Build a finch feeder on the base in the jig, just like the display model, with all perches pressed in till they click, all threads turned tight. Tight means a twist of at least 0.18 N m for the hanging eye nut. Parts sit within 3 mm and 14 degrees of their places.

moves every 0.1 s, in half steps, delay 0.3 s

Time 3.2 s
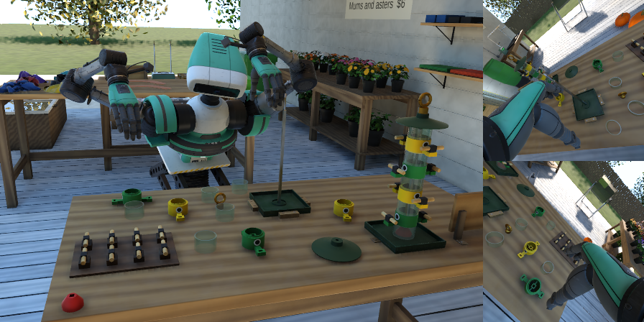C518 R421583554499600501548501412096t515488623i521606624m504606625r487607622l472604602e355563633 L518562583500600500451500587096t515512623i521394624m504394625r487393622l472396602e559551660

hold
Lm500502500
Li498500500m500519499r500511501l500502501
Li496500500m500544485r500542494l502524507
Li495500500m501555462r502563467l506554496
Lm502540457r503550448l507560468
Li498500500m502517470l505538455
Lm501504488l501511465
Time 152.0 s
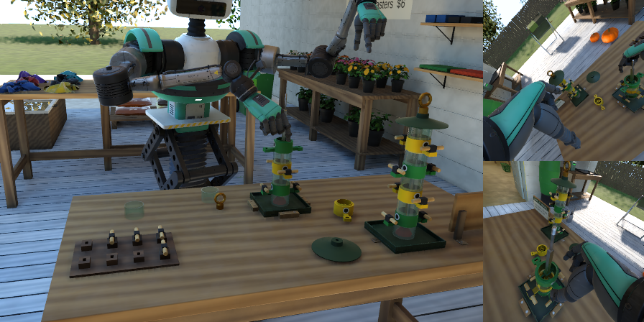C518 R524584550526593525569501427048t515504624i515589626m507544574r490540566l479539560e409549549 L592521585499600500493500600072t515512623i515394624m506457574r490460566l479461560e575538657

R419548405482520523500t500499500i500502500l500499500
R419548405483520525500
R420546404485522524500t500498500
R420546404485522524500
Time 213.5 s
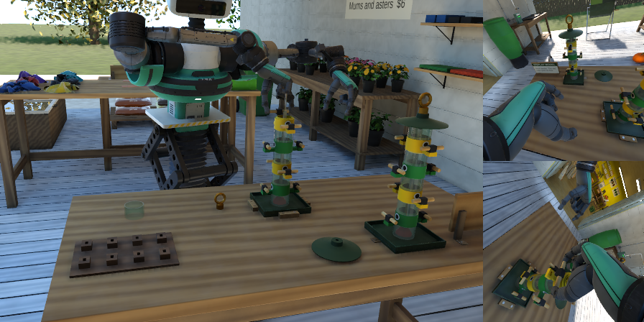C518 R530568572508596472596500527039t515509624i515582625m507545564r490542557l478541552e423514552 L581571601468590469431500572047t515495624i515411626m506456574r490460566l479461559e569533718

R498502501
R497506503
R497510503500502500500
R497510503
R499510503
R498510501
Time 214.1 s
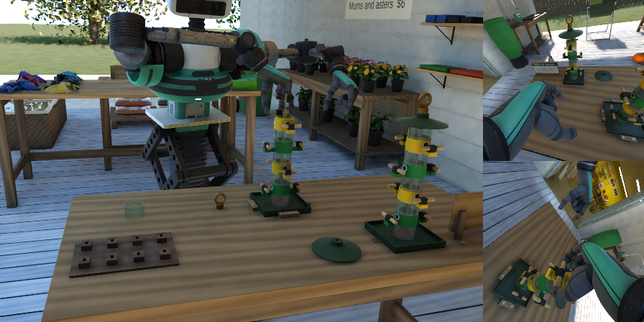C518 R530568572508596472596500527039t515509624i515582625m507545564r490542557l478541552e423514552 L581571601468590469431500572047t515495624i515411626m506456574r490460566l479461559e569533718

R500510500
R500508500
R500508500
R500508500
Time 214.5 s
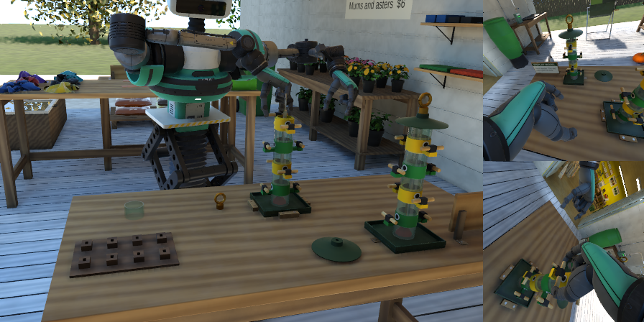C518 R529571573508596472596500526039t515509624i515582625m507545564r490542557l478541552e423515551 L581571601468590469431500572047t515495624i515411626m506456574r490460566l479461559e569533718

hold
hold
hold
hold
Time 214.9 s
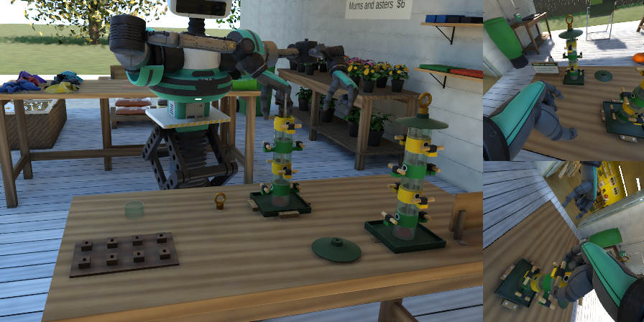C518 R529573573508596472596500526039t515509624i515582625m507545564r490542557l478541552e423516551 L581571601468590469431500572047t515495624i515411626m506456574r490460566l479461559e569533718

hold
Rt500503500i500497500
Rt501500500i500500501
Rt500499500i500501500
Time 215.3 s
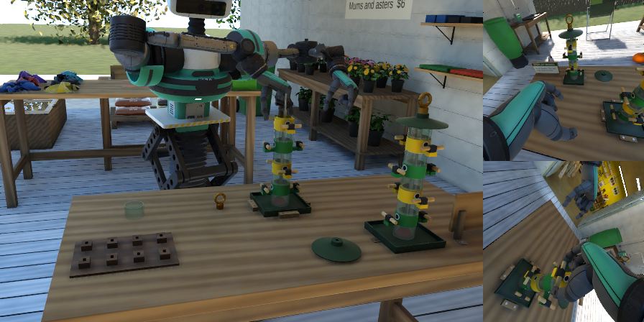C518 R529573573508596472596500526039t515509624i515582625m507545564r490542557l478541552e423516551 L581571601468590469431500572047t515495624i515411626m506456574r490460566l479461559e569533718

Rt500498500i500501500
Rt500498500i500502499
Rt500497500i500503500
Rt500497500i500505500m500499504r500499502l500499502
Rm500500506r500499504l500499504
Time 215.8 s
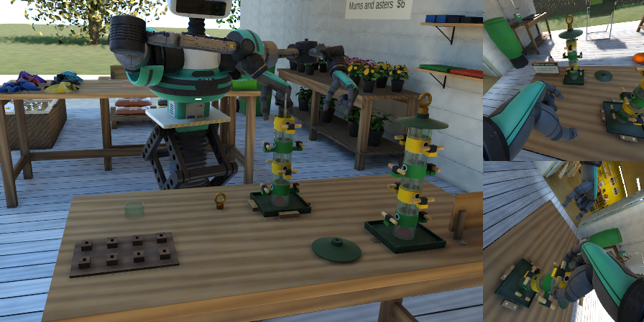C518 R529573573508596472596500526042t515507624i515584625m507545564r490542557l478541552e423516551 L581571601468590469431500572047t515495624i515411626m506456574r490460566l479461559e569533718

Ri500502500m500500506l500499503
Rm500500506
R498492501r500500502l501500502
R498476501
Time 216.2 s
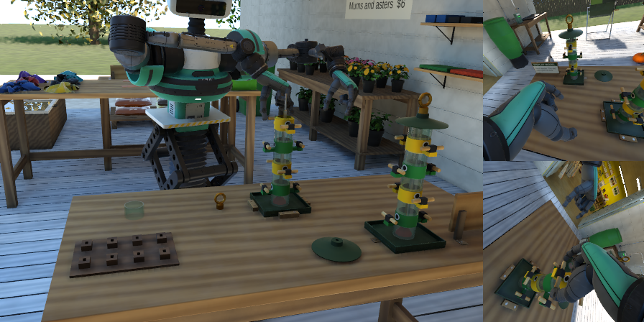C518 R529573573508596472596500526047t515505624i515589625m507544569r490541560l478540555e423516551 L581571601468590469431500572047t515495624i515411626m506456574r490460566l479461559e569533718

R483470497m500500501r500500502
R459478487r500500502l500500502e455492498
R442492482r500500502e439498496
R444504481r500500502e442502497
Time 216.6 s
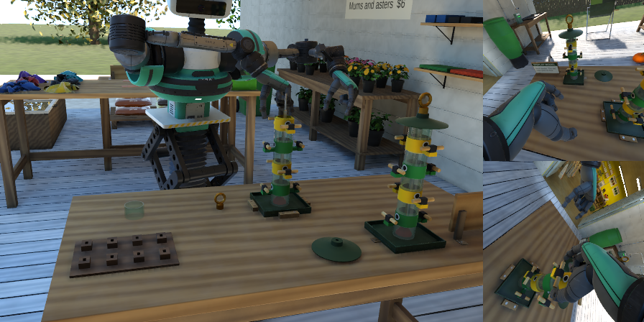C518 R529570573508596472596500526047t515504624i515589625m507544573r490541563l479540557e422515551 L581571601468590469431500572047t515495624i515411626m506456574r490460566l479461559e569533718

R459512487l501500501e460506498
R481522495r500499501
R496528500
R497536499
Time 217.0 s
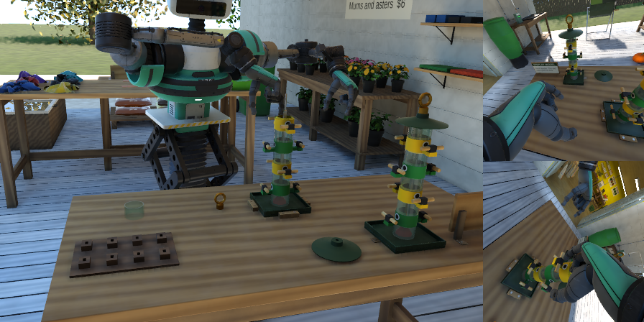C518 R518569569508596472596499526047t515504624i515589625m507544574r490541565l478539559e411515551 L581571601468590469431500572047t515495624i515411626m506456574r490460566l479461559e569533718

R497538497
Ri503498501
Ri504496501
R502530495i505495502
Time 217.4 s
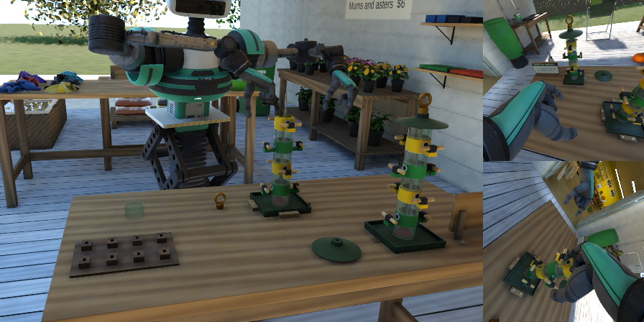C518 R517571570511595472596497527048t515504624i512591624m507544574r490540566l479539559e409517550 L581571601468590469431500572047t515495624i515411626m506456574r490460566l479461559e569533718

Ri506494502
R505516496i506494502
R510490498i507493502
R511472500
